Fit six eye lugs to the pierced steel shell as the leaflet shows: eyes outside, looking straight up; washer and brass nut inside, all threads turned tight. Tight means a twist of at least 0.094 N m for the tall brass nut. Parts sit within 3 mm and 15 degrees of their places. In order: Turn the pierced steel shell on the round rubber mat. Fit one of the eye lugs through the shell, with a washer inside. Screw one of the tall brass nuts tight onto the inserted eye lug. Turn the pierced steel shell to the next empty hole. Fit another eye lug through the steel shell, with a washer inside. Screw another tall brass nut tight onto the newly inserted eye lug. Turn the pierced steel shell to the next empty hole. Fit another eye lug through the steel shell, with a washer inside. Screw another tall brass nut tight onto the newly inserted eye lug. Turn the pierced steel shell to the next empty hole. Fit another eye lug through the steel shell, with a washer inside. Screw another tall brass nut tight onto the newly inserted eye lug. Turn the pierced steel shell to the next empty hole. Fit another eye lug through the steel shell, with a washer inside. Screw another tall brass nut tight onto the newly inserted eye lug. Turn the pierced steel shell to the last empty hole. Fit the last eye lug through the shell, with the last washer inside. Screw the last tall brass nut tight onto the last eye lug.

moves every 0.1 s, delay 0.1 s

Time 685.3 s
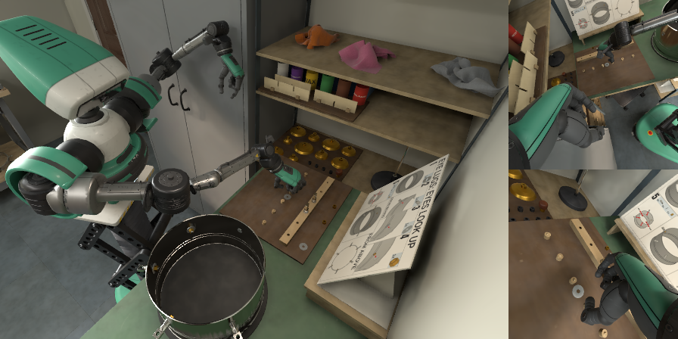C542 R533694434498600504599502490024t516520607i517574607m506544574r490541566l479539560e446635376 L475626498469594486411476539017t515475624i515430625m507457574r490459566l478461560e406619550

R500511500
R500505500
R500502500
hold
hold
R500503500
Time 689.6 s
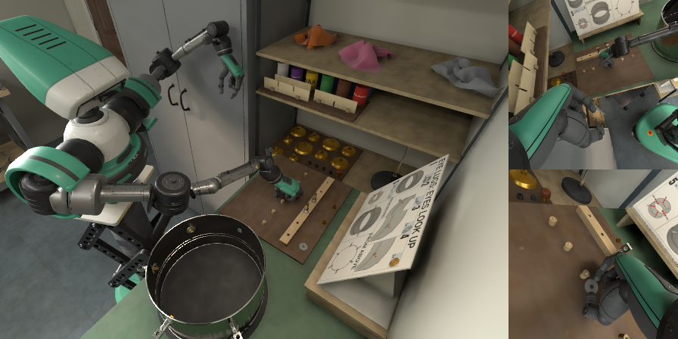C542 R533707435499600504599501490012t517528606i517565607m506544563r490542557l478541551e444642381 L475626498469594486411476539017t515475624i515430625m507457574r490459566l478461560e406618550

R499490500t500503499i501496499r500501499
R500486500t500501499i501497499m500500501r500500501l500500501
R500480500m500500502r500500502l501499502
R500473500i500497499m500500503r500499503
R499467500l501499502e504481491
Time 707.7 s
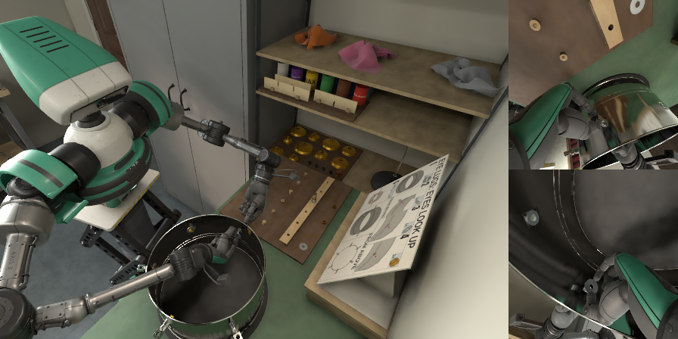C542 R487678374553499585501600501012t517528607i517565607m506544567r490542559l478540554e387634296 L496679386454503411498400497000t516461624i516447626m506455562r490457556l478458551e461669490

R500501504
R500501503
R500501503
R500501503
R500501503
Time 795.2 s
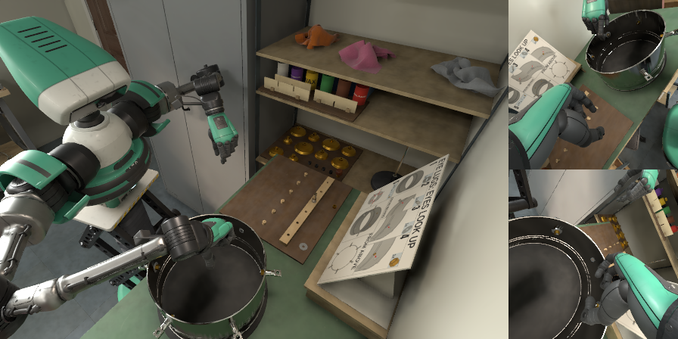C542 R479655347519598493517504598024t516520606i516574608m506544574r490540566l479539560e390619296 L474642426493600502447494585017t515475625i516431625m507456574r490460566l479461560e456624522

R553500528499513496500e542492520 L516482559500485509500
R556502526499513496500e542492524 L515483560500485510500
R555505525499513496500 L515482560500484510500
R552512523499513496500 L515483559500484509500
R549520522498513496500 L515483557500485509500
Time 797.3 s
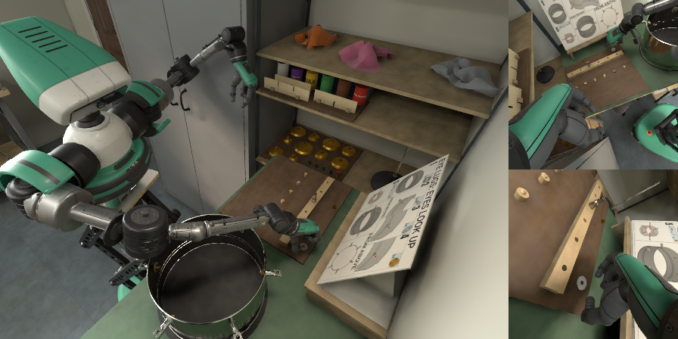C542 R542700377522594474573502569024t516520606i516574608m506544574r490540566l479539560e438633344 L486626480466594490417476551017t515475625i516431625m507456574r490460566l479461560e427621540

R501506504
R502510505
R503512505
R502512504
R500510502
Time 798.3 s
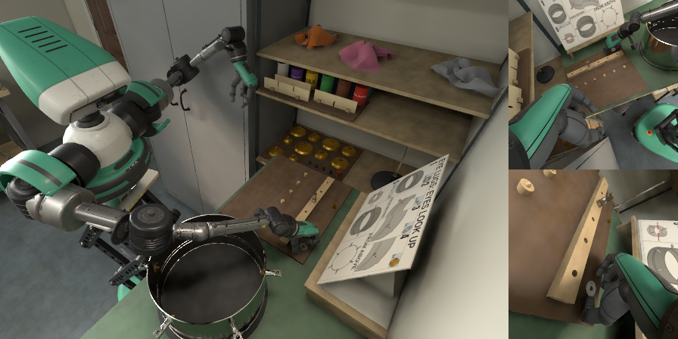C542 R543706380523594474573500568024t516520606i516574607m506544574r490540566l479539560e439638348 L486626480467594490417476551017t515475625i516431625m507456574r490460566l479461560e427621540

Rt500503500i500498501
Rt501505500i501496501
hold
Ri501496501
Rt500502500i500496501
Ri500496501
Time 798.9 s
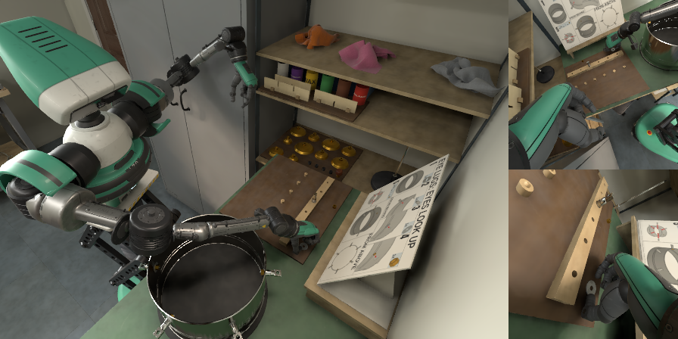C542 R543706380524594475573500568017t517525606i517571607m506544574r490540566l479539560e439638348 L486626480466594490417476551017t515475625i516431625m507456574r490460566l479461560e427621540

Rt500502500i500496501
Rt500502500i500496501
Rt501502500i501496501
Rt501502500i501496501
Rt500503500i500495501
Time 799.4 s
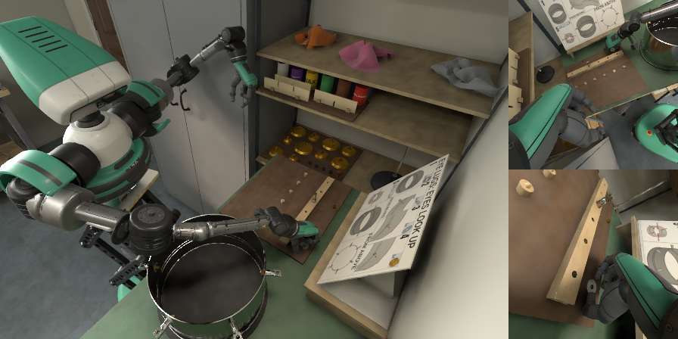C542 R543706380524594475573500568012t517528606i517567607m506544574r490540566l479539560e439638348 L486626480466594490417476551017t515475625i516431625m507456574r490460566l479461560e427621540

hold
Rt500499499i500499500
Rt500502498i500497498m500500497r500500497l500501498
Rl501500497
Rt500503499m500500497r500500497l501500497
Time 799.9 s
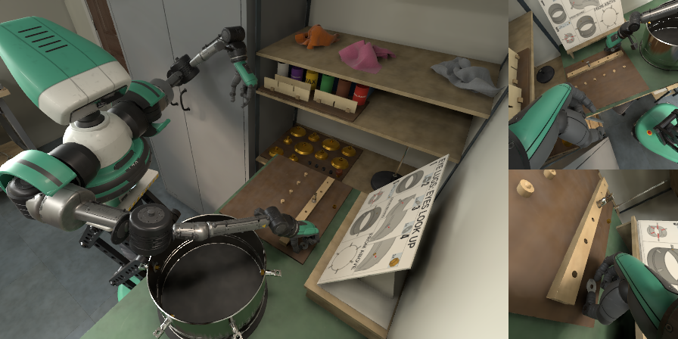C542 R543706380523594475573500569011t517529606i518565607m506544573r490540566l479539559e439638348 L486626480466594490417476551017t515475625i516431625m507456574r490460566l479461560e427621540

Rm500500497r500500497l501500497
Ri500496500m500500497r500500497
Rm500500497r500500497l500500498
R499503499m500500497r500501497l500500498
R498503501
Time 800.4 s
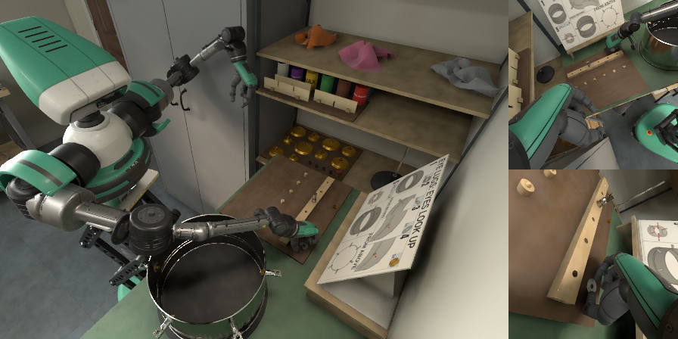C542 R543706380523594474573501569010t517529606i518565607m506544568r490540561l479539555e439638348 L486626480466594490417476551017t515475625i516431625m507456574r490460566l479461560e427621540

R497503504m500500497l500501498
R496503506
R496503507m500501498r499501499l500501499
R496503508
R496503508500500500500
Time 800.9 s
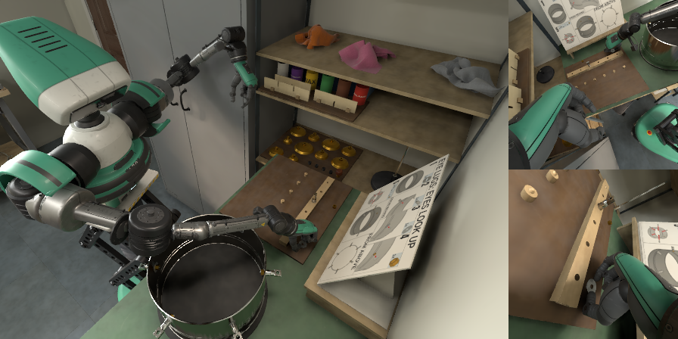C542 R542706382523594474573501568011t517529606i518565607m506544564r490541558l479540552e439637348 L486626480466594490418476551017t515475625i516431625m507456574r490460566l479461560e428621540

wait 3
Rt500502500i500498500
Rt500499500i500499500
Ri500501500
Rt500498500i500502500
R499503501t500497500i500503500
Rt500496501i499504501
Rt499491501i498510501m500499504r500500502l500500502
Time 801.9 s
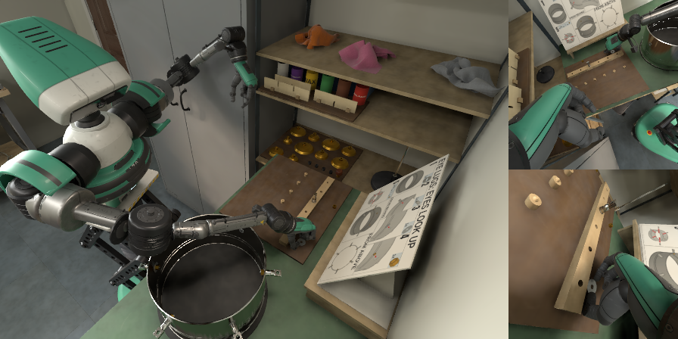C542 R541707384523594475573500568013t517527606i518565606m506545564r490542558l478541552e439637347 L486626480466594490417476551017t515475625i516431625m507456574r490460566l479461560e427621540

Rt499491501i498511502m500499507l500500503
Rt500492501i499511502m500499507r500499506l500499503
Rt501495500i499508502m500500506l500500502
Ri499506502r500499505l500500502
Rt501501500i500500501l501499504
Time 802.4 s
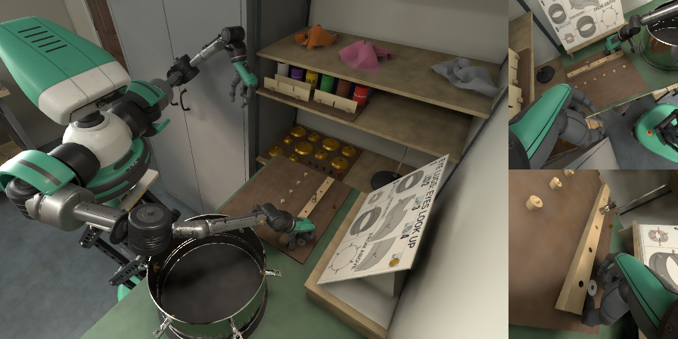C542 R541706384524594475573500568027t516518607i516575607m506543572r490541563l478540556e439636347 L486626480467594490417476551017t515475625i516431625m507456574r490460566l479461560e427621540

R500499499t500505499i500495500m500500498r500500499l501499501
R500492499m500500497r500500497l501500498
R500485499t500504499m500500497
R500481500t500499501i500501501m500500503r500500502l500500502e501486497
R499485500t500498501r500500502l500500502
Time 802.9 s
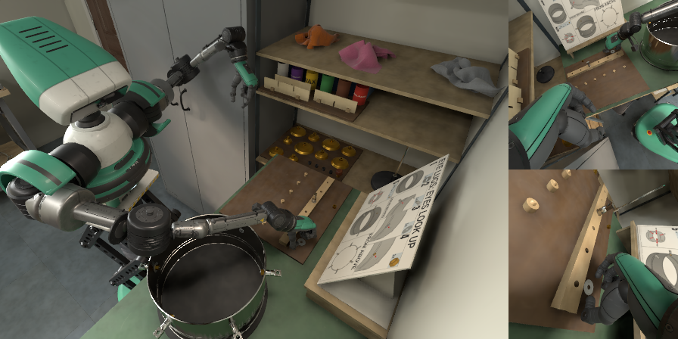C542 R541703384523594474573500568021t516522606i517572607m506544571r490540563l479540556e439635346 L486626480466594490418476551017t515475625i516431625m507456574r490460566l479461560e427622540

Rr500500502
Rr500500501l500500501
hold
Rr500500501
R500497500l501500501 L499499497
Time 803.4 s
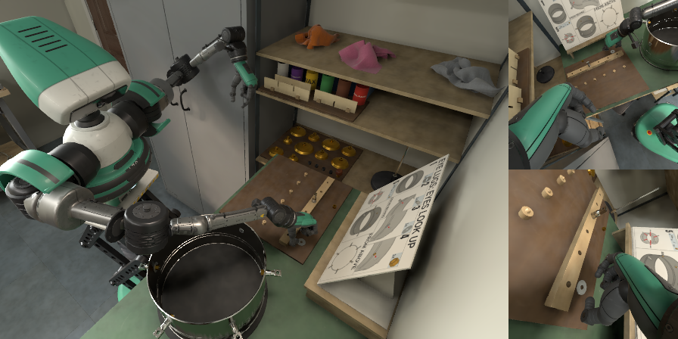C542 R541700384523594474573501568024t516520607i517573608m506544574r490540565l478540559e439632346 L486626480466594490418476551017t515475625i516431625m507456574r490460566l479461560e427621540

R500493500 L497498493
R500486500 L495497487
R500480500 L493497482
R500473499502500502500 L492497478
R500467500504500503500 L492496478
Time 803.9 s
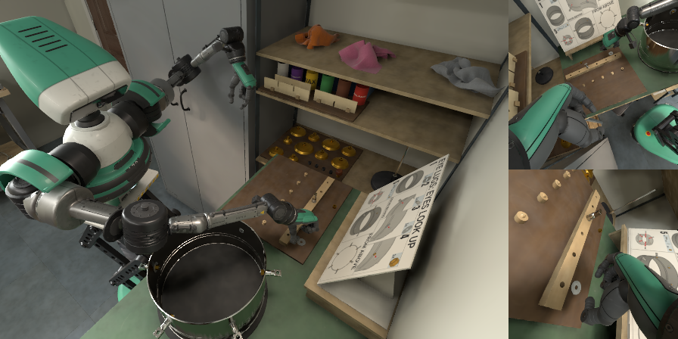C542 R541695384523594474573501568024t516520607i517573608m506544574r490540566l479540559e439629345 L485625475466594490418476551017t515475625i516431625m507456574r490460566l479461560e430621539

R500462499506501505500 L493496480500500499500
R500460498508501508500 L495497484
R501459497510501510500 L496498490
R499462496512501512500 L498499496
R495466494512501511500
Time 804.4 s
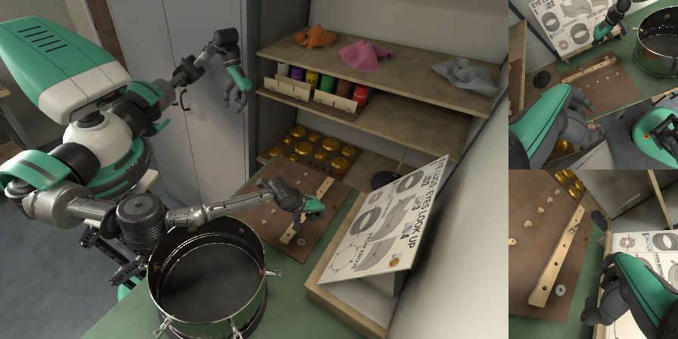C542 R541676383513598485574501568024t516520607i517573608m506544574r490540566l479540559e439624346 L482623466467594490417476551017t515475625i516431625m507456574r490460566l479461560e434621537

R491472490510500509500
R487479483507500507500
R481486477505501504500e490491466
R477491473503501502500
R473494471
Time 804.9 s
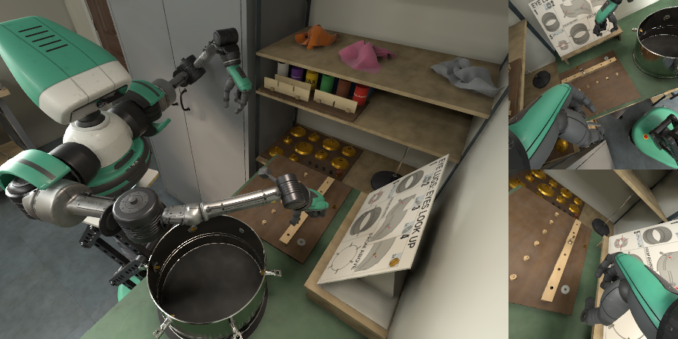C542 R535662378498600501574501567024t516520607i517573608m506544574r490540566l479540559e438620342 L482623466467594490417476551017t515475625i516431625m507456574r490460566l479461560e434621537

R472497470
R472497470
R472497471e475495465
R472497471
R472498470
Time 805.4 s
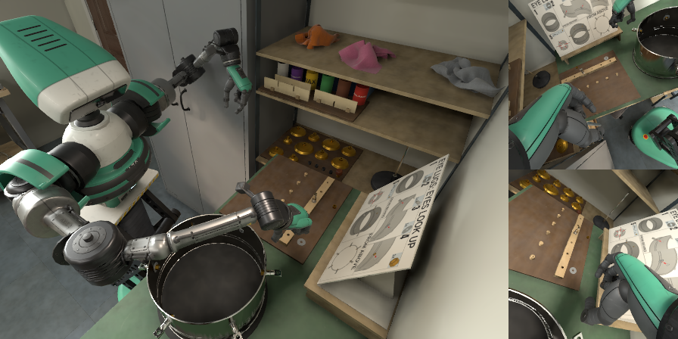C542 R521660362498600502574500567024t516520607i517573608m506544574r490540566l479540559e426618320 L482623466467594490417476551017t515475625i516431625m507456574r490460566l479461560e434621537

R472497469
R472497469
R472497470
R472498471
R473498472e471499482
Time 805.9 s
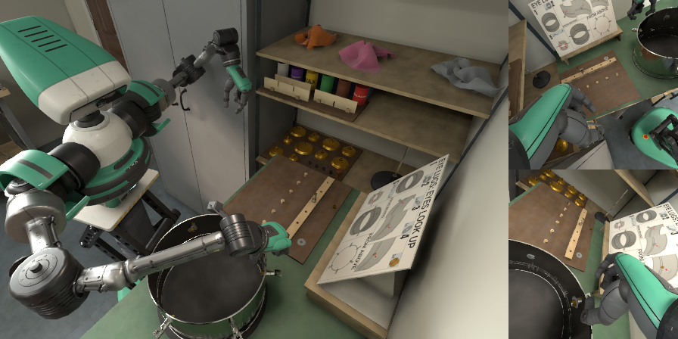C542 R507659346498600502574500567024t516520607i517573608m506544574r490540566l479540559e411619306 L481623466467594490417476551017t515475625i516431625m507456574r490460566l479461560e434621537

R475497474
R479497478
R485497483
R489500488
R493500493500500501500
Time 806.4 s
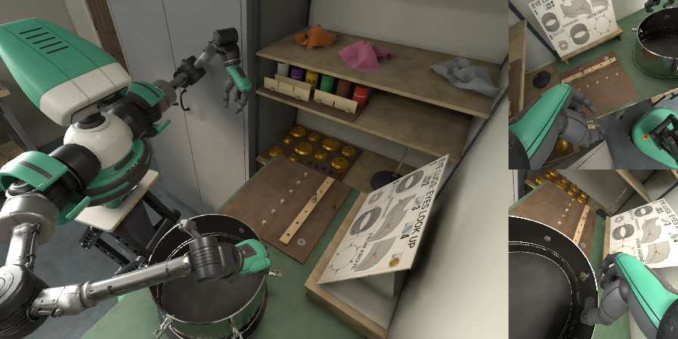C542 R495658334498600502574500567024t516520607i517573608m506544574r490540566l479540559e398619299 L481623466467594490417477551017t515475625i516431625m507456574r490460566l479461560e435622537

hold
hold
hold
B500501504
B499503516
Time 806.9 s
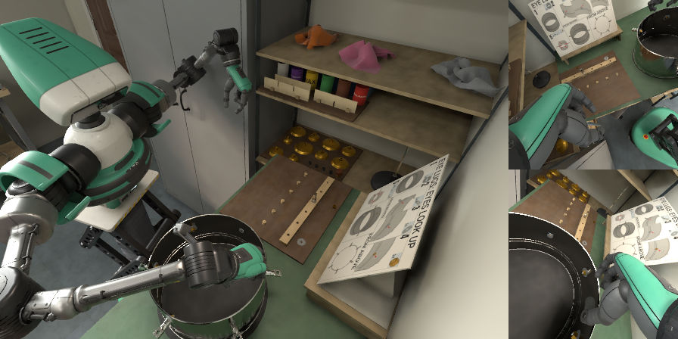C542 R493658332497600502574501567024t516520607i517573608m506544574r490540566l479540559e397620298 L482623466467594490417476551017t515475625i516431625m507456574r490460566l479461560e435622537

B497506533
B495510549
B494513560
B493514568
B493514570
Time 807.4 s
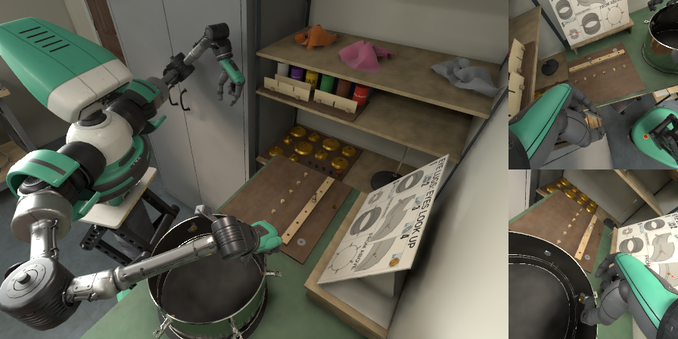C542 R503658351497600502565501576024t516520607i517573608m506544574r490540566l479540559e412620305 L474623482469594486411476540017t515475625i516431625m507456574r490460566l479461560e419622547

B494513567
B495511558
B496509546
B497506529
hold
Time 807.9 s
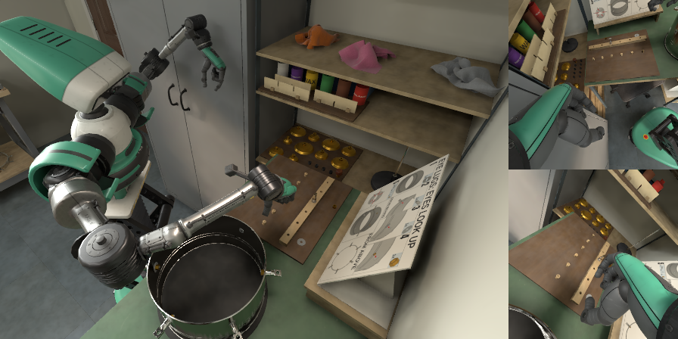C542 R514658387497600501547501588024t516520607i517574608m506544574r490540566l479540559e435620322 L457623508473594479405477520017t515475625i516431625m507456574r490460566l479461560e389622559

hold
hold
hold
hold
hold
